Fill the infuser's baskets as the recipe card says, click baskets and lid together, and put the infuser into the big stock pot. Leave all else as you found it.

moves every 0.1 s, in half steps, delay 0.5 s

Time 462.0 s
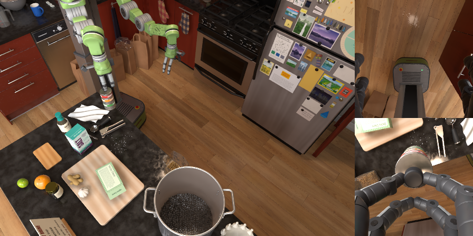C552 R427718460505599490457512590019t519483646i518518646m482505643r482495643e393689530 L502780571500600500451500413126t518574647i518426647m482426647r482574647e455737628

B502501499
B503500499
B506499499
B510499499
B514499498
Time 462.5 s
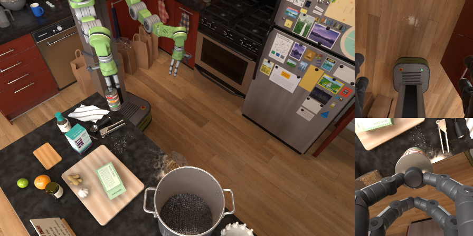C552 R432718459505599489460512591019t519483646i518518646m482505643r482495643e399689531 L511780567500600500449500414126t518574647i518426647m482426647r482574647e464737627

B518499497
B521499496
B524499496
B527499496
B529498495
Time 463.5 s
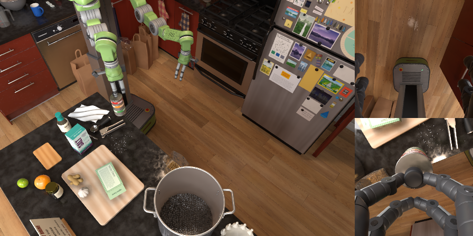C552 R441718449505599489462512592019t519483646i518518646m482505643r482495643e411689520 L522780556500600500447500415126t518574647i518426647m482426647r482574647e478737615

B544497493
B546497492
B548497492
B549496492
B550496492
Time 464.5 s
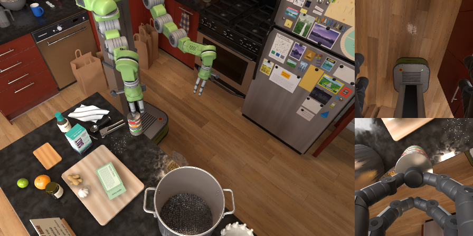C552 R467718419504599489467512594019t519483646i518518646m482505643r482495643e442689490 L553780521500600500442500418126t518574647i518426647m482426647r482574647e514737581

B552497492
B552497492
B550496492
B549496491
B548497492
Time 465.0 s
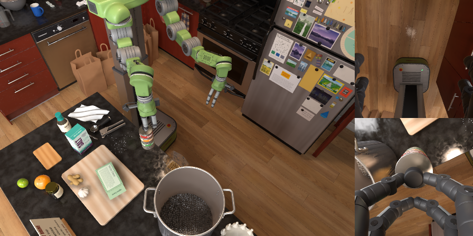C552 R482718400504599489470512595019t519483646i518518646m482505643r482495643e459689472 L572780499500600500440500420126t518574647i518426647m482426647r482574647e534737561

B547497492
B545497492
B543497492
B541497493
B539497494
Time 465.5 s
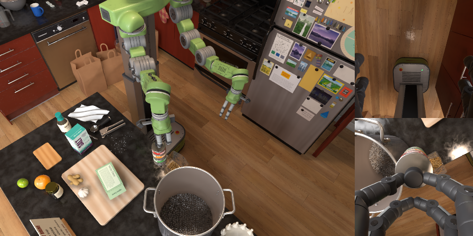C552 R496718380504599489473512596019t519483646i518518646m482505643r482495643e475689454 L589780476500600500437500422126t518574647i518426647m482426647r482574647e553737540

B537498494
B534498494
B531498495
B529498495
B526498496
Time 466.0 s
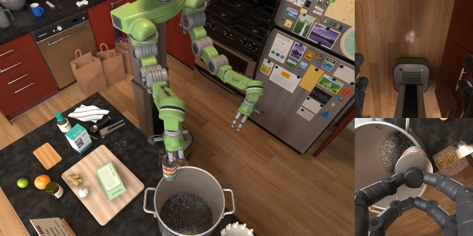C552 R508718364503599489476512596019t519483646i518518646m482505643r482495643e489689438 L604780456500600500435500424126t518574647i518426647m482426647r482574647e569737522

B522498496
B519499497
B516499497
B513499498
B509499499
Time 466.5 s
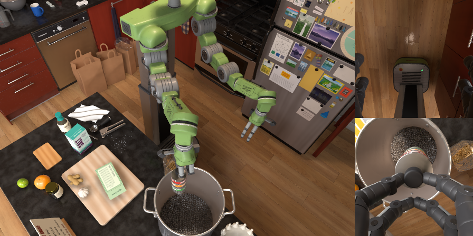C552 R516718351503599489478512597019t519483646i518518646m482505643r482495643e498689426 L614780442500600500433500425126t518574647i518426647m482426647r482574647e580737508

R498496509 B505500499
hold
hold
hold
hold
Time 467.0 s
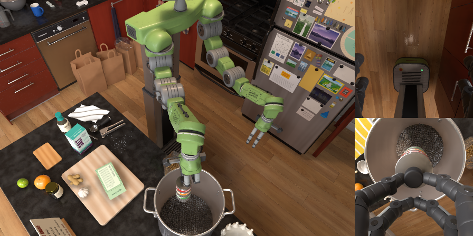C552 R520718344503599489479512597019t519483646i518518646m482505643r482495643e503689420 L619780434500600500433500426126t518574647i518426647m482426647r482574647e585737502

hold
hold
hold
hold
hold
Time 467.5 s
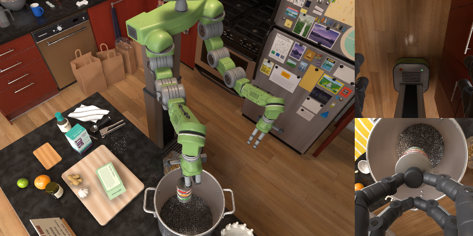C552 R520718344503599488479512597019t519483646i518518646m482505643r482495643e503689420 L619780434500600500433500426126t518574647i518426647m482426647r482574647e586737501

R498498509
R510514508
R520536505498498500500
R521564503502498501500
R517586504505498503500
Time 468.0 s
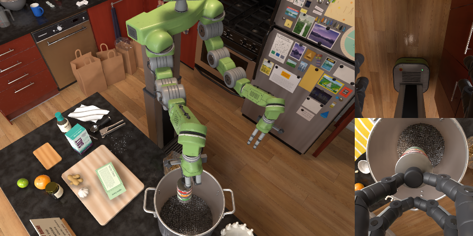C552 R521718344503599489479512597019t519483646i518518646m482505643r482495643e503689420 L619780434500600500433500426126t518574647i518426647m482426647r482574647e586737501

R507598504507498502500
R501600506506500500500
R498598507507500502500
R498598507507500502500
R500598506504500501500
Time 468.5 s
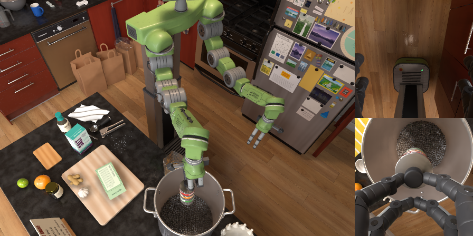C552 R524729344502599490478510597019t519483646i518518646m482505643r482495643e505700419 L619780434500600500433500426126t518574647i518426647m482426647r482574647e586737501

R500598506
R500598506502500500500
R500598506502500501500
R499598504
R499594504500500500500
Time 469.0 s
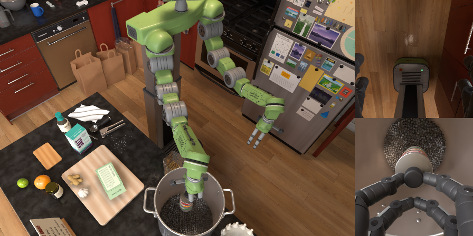C552 R525757344501600497477503597019t519483646i518518646m482505643r482495643e506718418 L619780434500600500433500426126t518574647i518426647m482426647r482574647e586737501

R500574506500500500500
R500550506
R500522506
hold
R500494506
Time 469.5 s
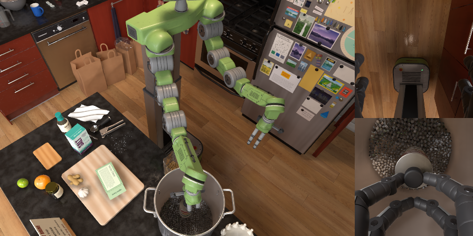C552 R525785344500600500477500597019t519483646i518518646m482505643r482495643e505734419 L619780434500600500433500426126t518574647i518426647m482426647r482574647e586737501

hold
Ri501468483
hold
R499496504
R499496504
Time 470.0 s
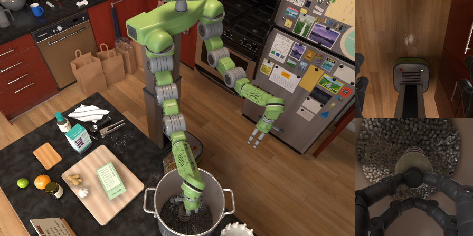C552 R525795344500600500477500597019t519483646i518518646m482505643r482495643e505737420 L619780434500600500433500426126t518574647i518426647m482426647r482574647e586737501

hold
hold
hold
R500498506
R498502507
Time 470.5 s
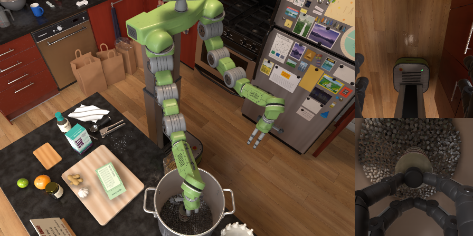C552 R525796343500600500477500597019t519483646i518518646m482505643r482495643e505736419 L619780434500600500433500426126t518574647i518426647m482426647r482574647e586737501

R498504507
R500504506
R500504506
R500506506
R498506507
R498506507
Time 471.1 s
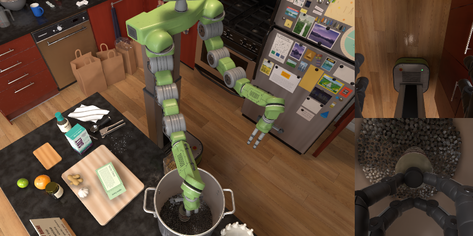C552 R524797344500600500477500597019t519483646i518518646m482505643r482495643e505737419 L619780434500600500433500426126t518574647i518426647m482426647r482574647e586737501

R500508506
R500494506
R500492506
hold
hold
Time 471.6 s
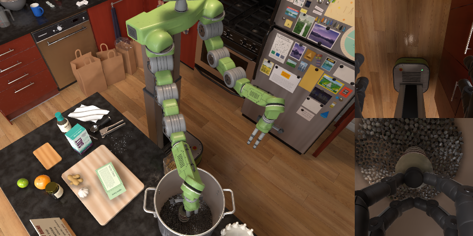C552 R524799344500600499477501597019t519483646i518518646m482505643r482495643e505738419 L619780434500600500433500426126t518574647i518426647m482426647r482574647e586737501

hold
hold
hold
hold
hold
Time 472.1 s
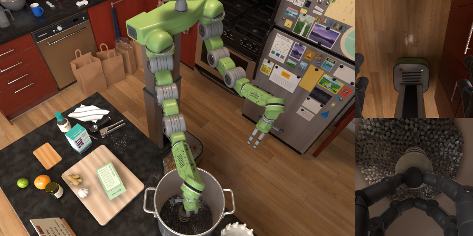C552 R524799343500600500477500597019t519483646i518517646m482505643r482495643e505737419 L619780434500600500433500426126t518574647i518426647m482426647r482574647e586737501

hold
hold
hold
hold
hold
hold
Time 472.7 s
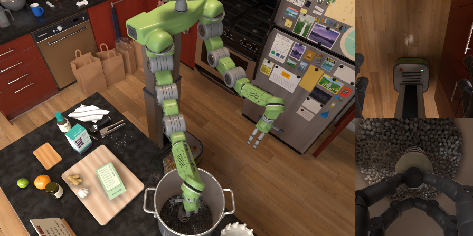C552 R524799343500600500477500597019t519483646i518517646m482505643r482495643e505737419 L619780434500600500433500426126t518574647i518426647m482426647r482574647e586737501

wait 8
Rt500518492i501474488m500482490r500518490
Rt500507498i500489497m500493497r500507497
Rt500499500i500501500m500501500r500499500
Rt500499500
Rt500499500i500501500m500501500r500499500
R500498506502500500500t500498500i500501500m500502500r500498500
Rt500495500i500505500m500506501r500494501
Rt500488500i500512500m500518502r500483502
Rt500491500i500510500m500518502r500482502
Rt500496500i500505501m500514502r500486502
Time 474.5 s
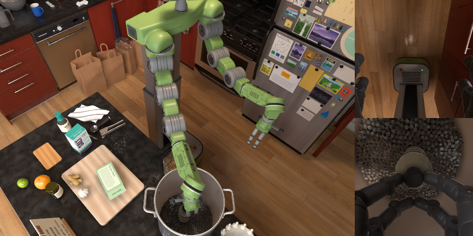C552 R524798344500600500477500597023t519480647i518520646m482507644r482493644e505737419 L619780434500600500433500426126t518574647i518426647m482426647r482574647e586737501

Rm500508501r500492501
Ri500499500
R500494506
R499476504
R499452504r500499500
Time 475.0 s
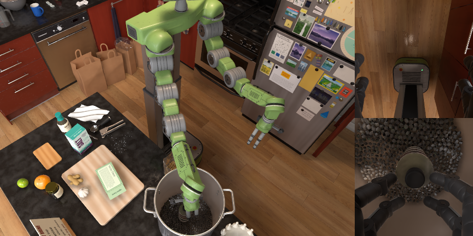C552 R524799344500600501477499597044t519470647i518530646m482525646r482475646e505736419 L619780434500600500433500426126t518574647i518426647m482426647r482574647e586737501

R500428506498500500500
R500412508
R500396506498500499500
R498388507496500499500
R498386507
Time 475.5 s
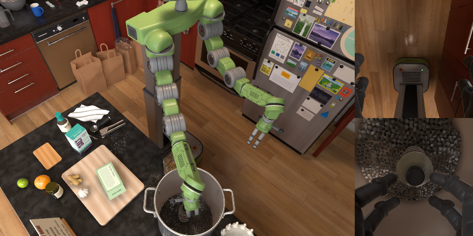C552 R525794343500600500477500597042t519471647i518529647m482529646r482472646e505735419 L619780434500600500433500426126t518574647i518426647m482426647r482574647e586737501

R500384506498500499500
R500382506496500499500
R498384509
R498386517496500499500
R494390526495500497500
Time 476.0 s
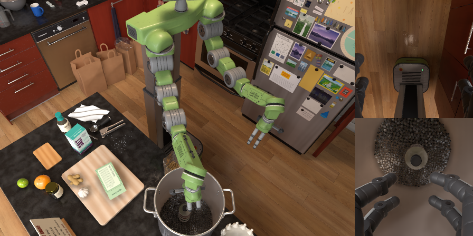C552 R524767344501600497478503597042t519471647i518529646m482529646r482471646e505723419 L619780434500600500433500426126t518574647i518426647m482426647r482574647e586737501

R493410531496500499500
R493432531496500499500
R497464521
hold
hold
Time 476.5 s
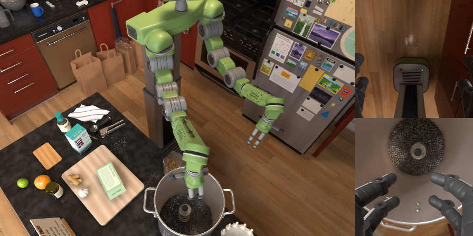C552 R524737346502600492478508597042t519471647i518529646m482529646r482471646e505703421 L619780434500600500433500426126t518574647i518426647m482426647r482574647e586737501

hold
hold
hold
R498496509
hold
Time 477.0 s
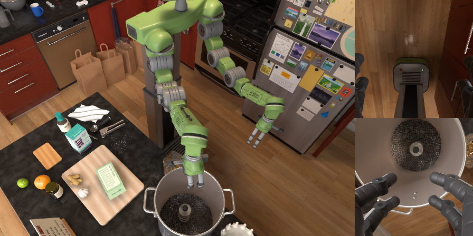C552 R523728349503599490478510597042t519471647i518529646m482529646r482471646e504697424 L619780434500600500433500426126t518574647i518426647m482426647r482574647e586737501

hold
hold
hold
hold
hold
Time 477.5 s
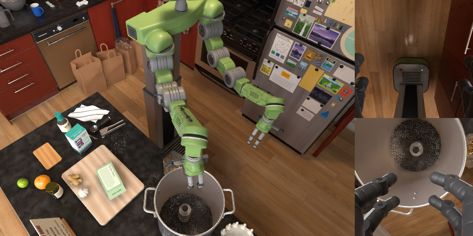C552 R523728349503599490478510597042t519471647i518529646m482529646r482471646e504697424 L619780434500600500433500426126t518574647i518426647m482426647r482574647e586737501

hold
hold
hold
hold
hold
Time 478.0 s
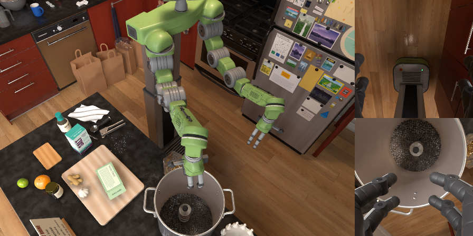C552 R523728349503600490478510597042t519471647i518529646m482529646r482471646e504697424 L619780434500600500433500426126t518574647i518426647m482426647r482574647e586737501

hold
hold
hold
hold
hold
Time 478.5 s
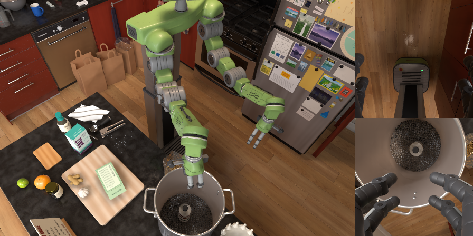C552 R523728349503600490478510597042t519471647i518529646m482529646r482471646e504697424 L619780434500600500433500426126t518574647i518426647m482426647r482574647e586737501

done
